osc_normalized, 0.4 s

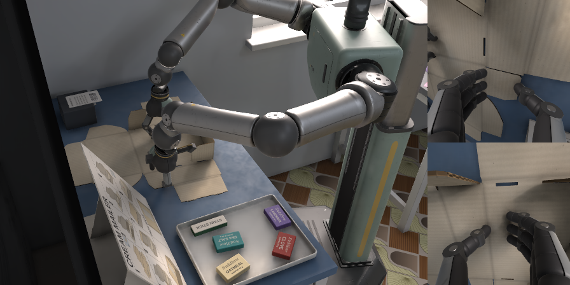R 627 -76 821, 6 1 -100, -97 -25 -6, 26, tips 0 -22 145, 23 21 146, 0 21 146, -23 21 146. L 624 139 833, 9 -39 -92, -22 89 -40, 45, tips 0 36 145, 23 -28 147, 0 -28 147, -23 -28 147. Base. Camera 598 1233 1820, -9 -78 -62, -99 11 1

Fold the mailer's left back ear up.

[0.000, 0.000, 0.000, 0.000, 0.000, 0.000, 0.48, 0.000, 0.000, 0.000, 0.000, -0.006, -0.001, 0.000, 0.000, 0.000, 0.000, 0.010, 0.005, 0.008, 0.000, 0.016, -0.001, -0.001, -0.004, 0.54, 0.000, -0.060, -0.006, 0.000, 0.000, 0.000, 0.000, 0.000, 0.000, 0.000, 0.000, 0.000, 0.000, 0.000, 0.000]
